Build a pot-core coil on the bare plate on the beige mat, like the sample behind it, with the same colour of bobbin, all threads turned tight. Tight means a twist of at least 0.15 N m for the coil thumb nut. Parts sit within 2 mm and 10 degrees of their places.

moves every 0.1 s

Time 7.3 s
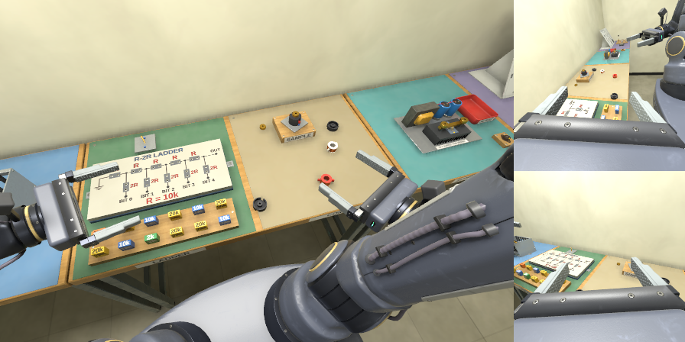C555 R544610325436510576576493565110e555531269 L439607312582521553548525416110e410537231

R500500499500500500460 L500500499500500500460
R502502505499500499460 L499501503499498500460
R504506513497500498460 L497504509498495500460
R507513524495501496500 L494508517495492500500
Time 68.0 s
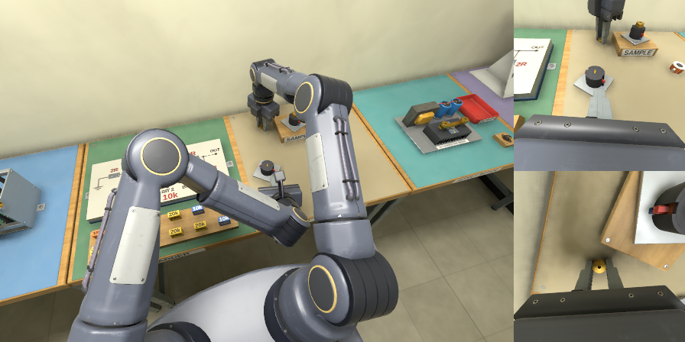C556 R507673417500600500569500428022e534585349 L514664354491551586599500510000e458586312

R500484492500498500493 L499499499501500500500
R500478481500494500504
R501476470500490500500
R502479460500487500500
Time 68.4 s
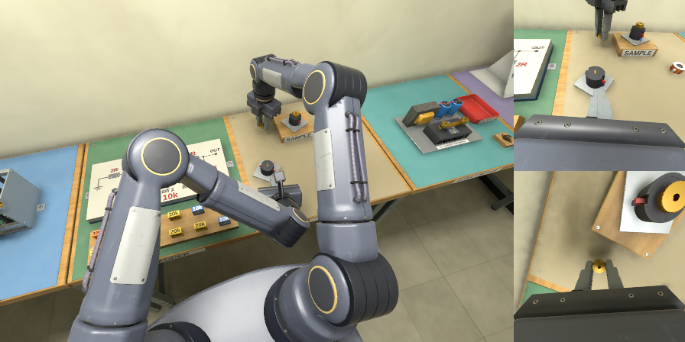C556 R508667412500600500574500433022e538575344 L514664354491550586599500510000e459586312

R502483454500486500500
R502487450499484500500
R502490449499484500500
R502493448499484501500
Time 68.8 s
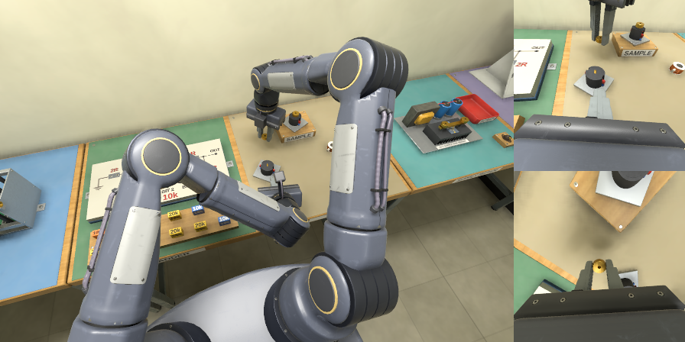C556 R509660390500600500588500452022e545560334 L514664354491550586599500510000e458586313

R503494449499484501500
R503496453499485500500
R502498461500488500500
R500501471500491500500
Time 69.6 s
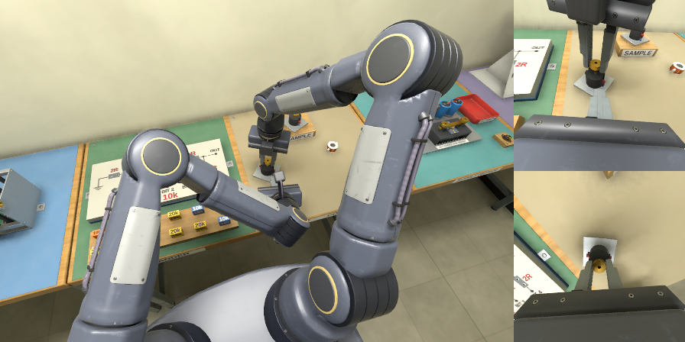C556 R510660367499600499597501477022e551550324 L514664354491550586599500510000e458586313

hold
R499501500
R500503500501500500500
R500504501
R500504500
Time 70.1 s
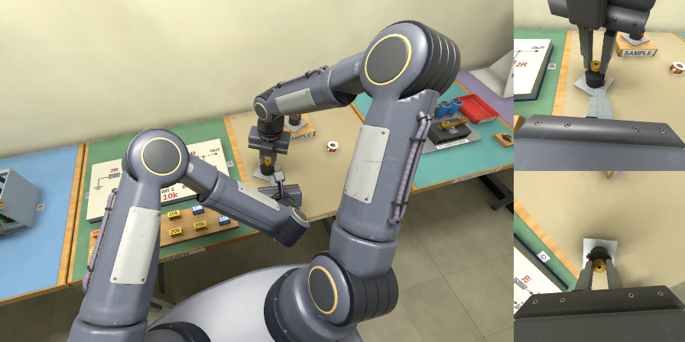C556 R510661367499600499597501477022e550551324 L514664354491550586599500510000e458586313

R499504499
R499503499
R500502499
R500502499
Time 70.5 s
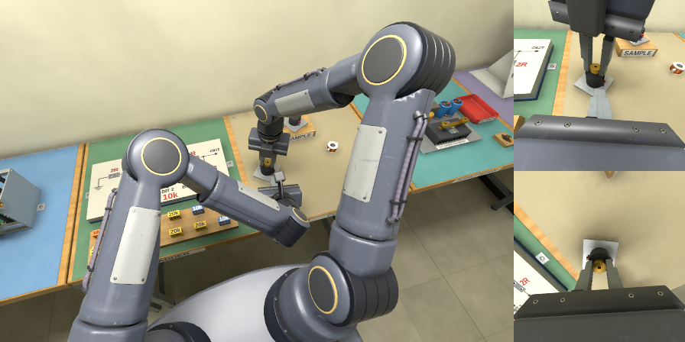C556 R510663367499600499597501477022e550551325 L514664354491550586599500510000e458586313

R500502499
hold
L500500499
hold
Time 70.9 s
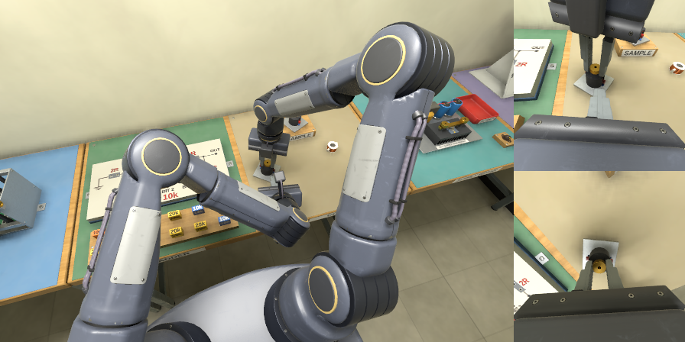C556 R510663367499600499597501477022e550551326 L514664354491550586599500510000e459586313

hold
R500501499501504500490 L499499500
R500501499500522499500 L499502504
R499501499500542499500 L498505508
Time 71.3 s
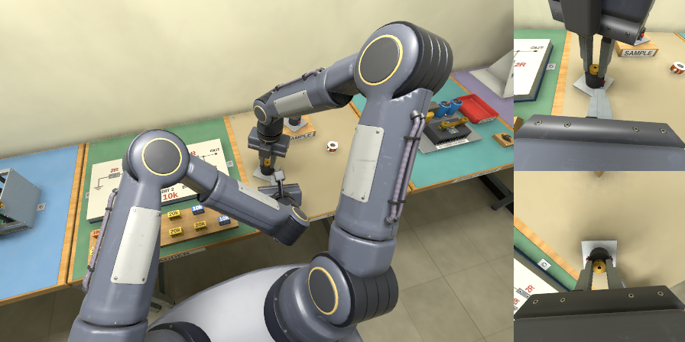C556 R510663367499600500590500457022e549551325 L514665355491550586599501510000e458586313

R499500499500553499500 L497508510500500501500
R500500499499553500500 L497508510
R500500499499554500500 L498509508
R500500499499555499500e481496496 L499508505
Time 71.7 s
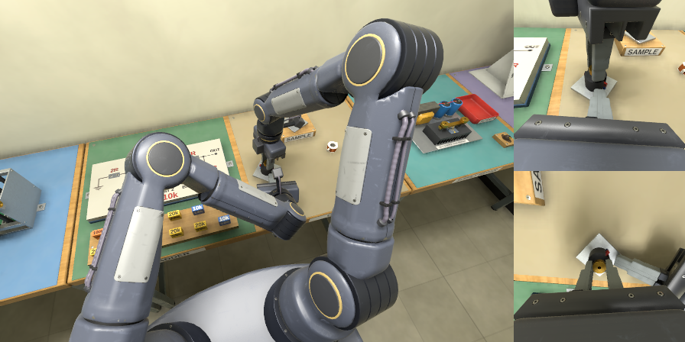C556 R510663367499600499543500410022e544549323 L513668359490550586599501510000e458589314

R500501499499554499500 L500507501
R500501498499555499500 L500506500
R500500498499555499500
R500500498499555499500 L499505498
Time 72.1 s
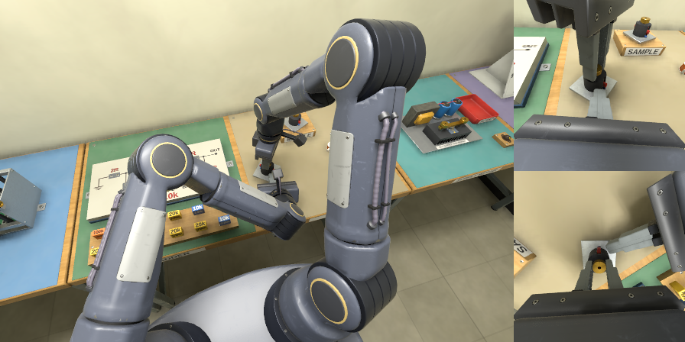C556 R510663367499600500457499410022e536547321 L513670360490549587599501510000e459591314

R500500498499554499500
R500500498499554499500
R500500498499554500500
R499500498499553500500
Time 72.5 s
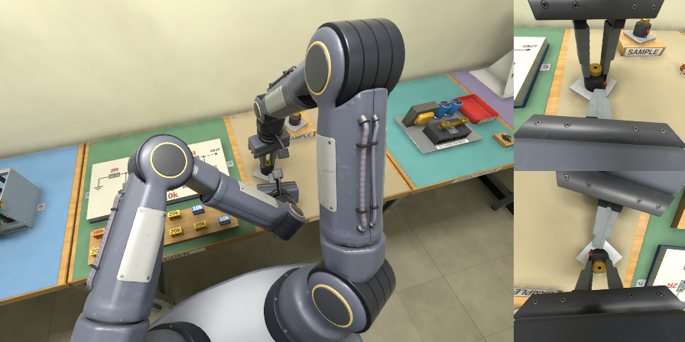C556 R510663367499600500406499466022e529546319 L513670360490549587599501510000e459591314

R499500498499554500500
R499500498498554500500e477502495
R499500498499554500500
R499500498499553500500
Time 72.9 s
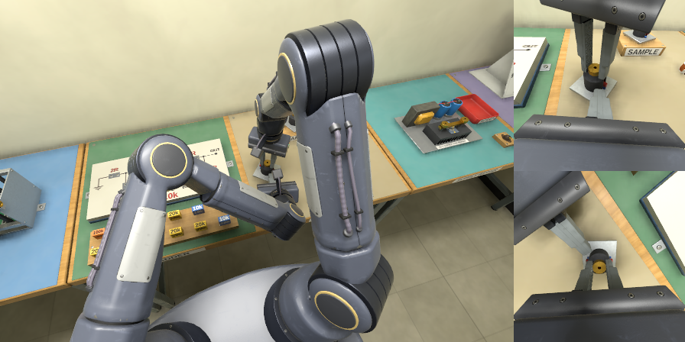C556 R510663367499600499410499543022e521546316 L513670360490549587599501510000e459591314

R499500498499553500500
R499500499499554499500
R499500499499554499500
R499500499499554499500
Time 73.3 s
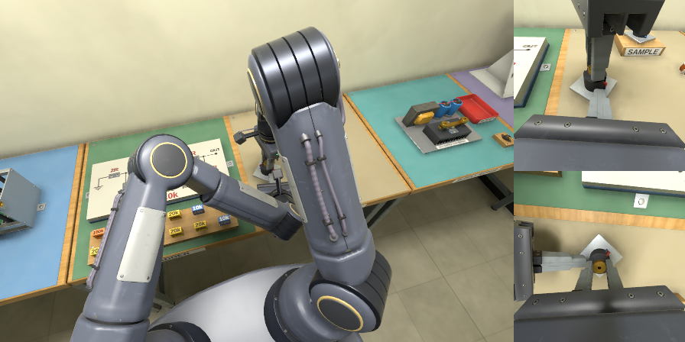C556 R510663367498600499467500594022e512547314 L513670360490549587599501510000e459591314

R499500499499553500500
R499500499499554500500
R499500499499553499500
R499500499499549499500
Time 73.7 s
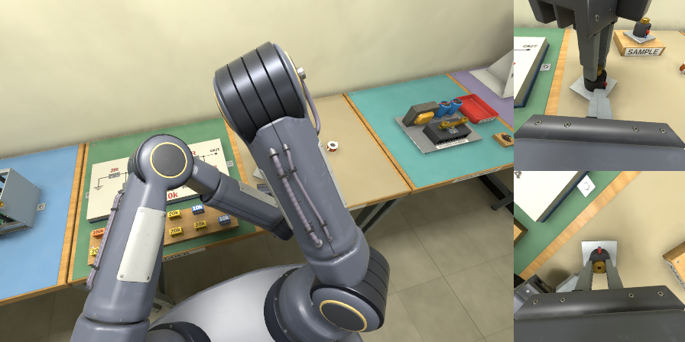C556 R510663367499600500543501590022e502551311 L513670360490549587599501510000e459591314

R499500499500531500500
R499500499500512500500
R499500499500502500500
hold
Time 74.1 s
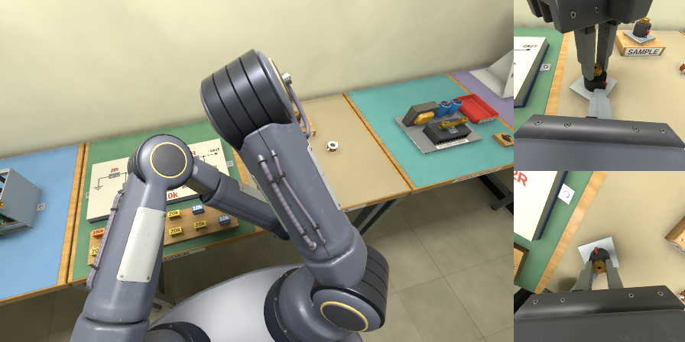C556 R510663367499600500560501580022e498552310 L513670360490549587599501510000e459591314

R500499499500500500500
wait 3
R500499499500499500510
hold
hold
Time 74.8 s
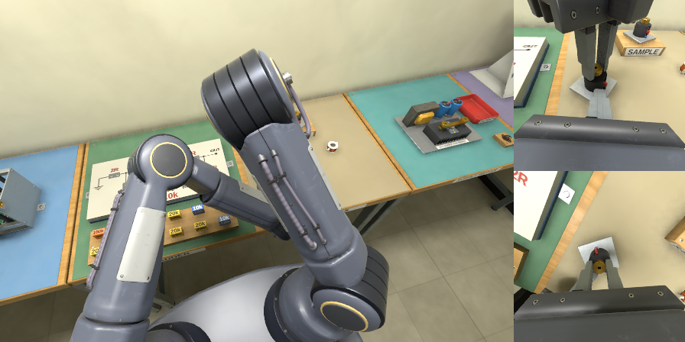C556 R510663367499600500559501580022e498552310 L513670360490549587599501510000e459591314

hold
hold
hold
R499500499500499500500
R499500499500482500500
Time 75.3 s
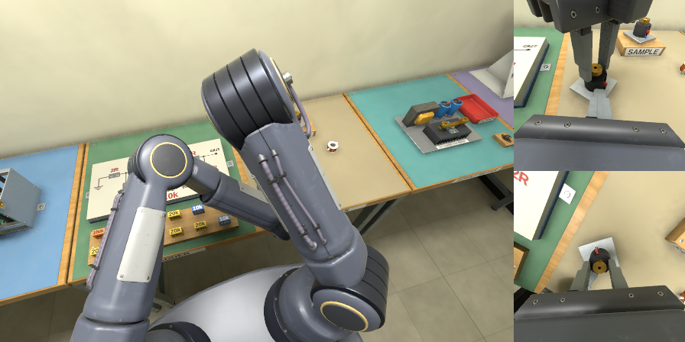C556 R510663367499600500559501581032e499552310 L513670360490549587599501510000e459591314

R500499499500461500500
R500498500501449501500
R500499500501447501500
R500499499501446500500
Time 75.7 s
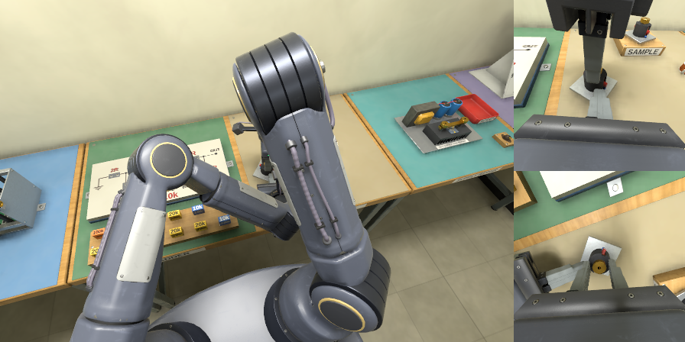C556 R510663367498600500487500599032e507549313 L513670360490549587599501510000e459591314

R499499499500446500500
R499499499500446500500
R500499499500446501500
R500499499501446501500
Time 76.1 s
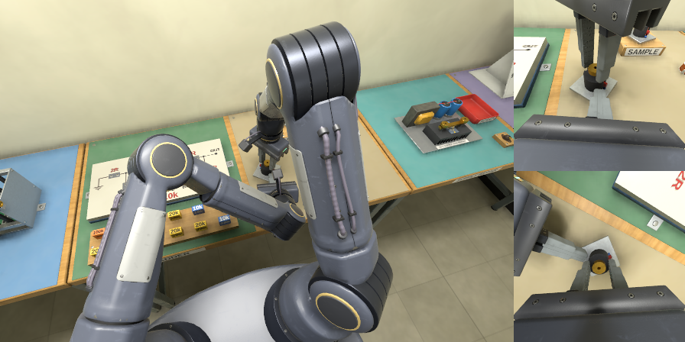C556 R510663367498600499421500561032e517546315 L513670360491549587599501510000e459591314

R500499499501446501500
R500500499500446500500
R500499499500446500500
R500499499501447500500
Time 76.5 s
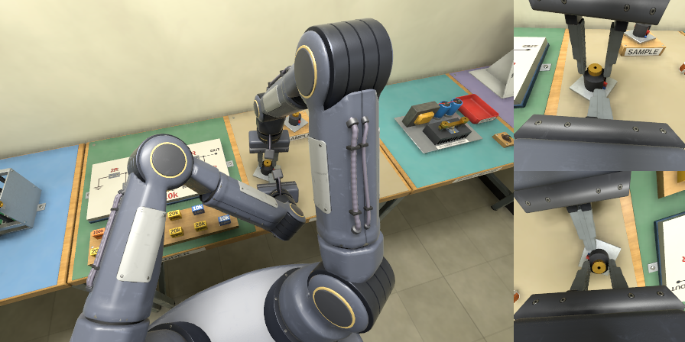C556 R510663367499600499401499486032e526546318 L513670360490549587599501510000e459591314

R500499499501447501500
R500500499500447501500e514502506
R499499499500447500500
R499499499501446500500
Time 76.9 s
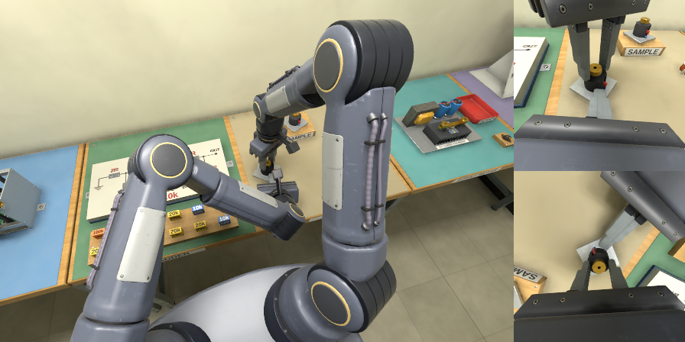C556 R510663367500600499439499421032e533547320 L513670360490549587599501510000e459591314

R500499499501446501500
R500500499500446501500
R500500499501446500500
R499499499501446500500
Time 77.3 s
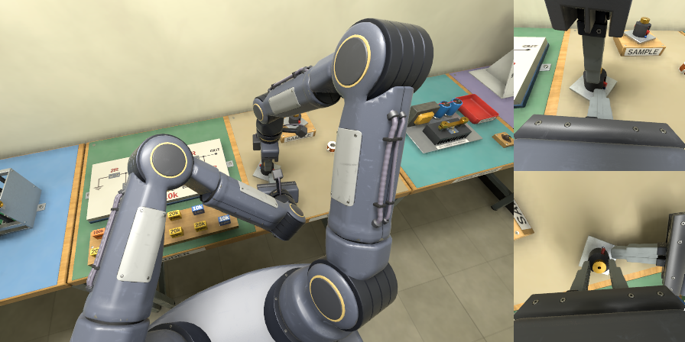C556 R510663367500600499503499400032e540548323 L513670360490549587599501510000e459591314

R499499499501446501500
R500499499501447501500
R500500499501447500500
R499499499500446500500
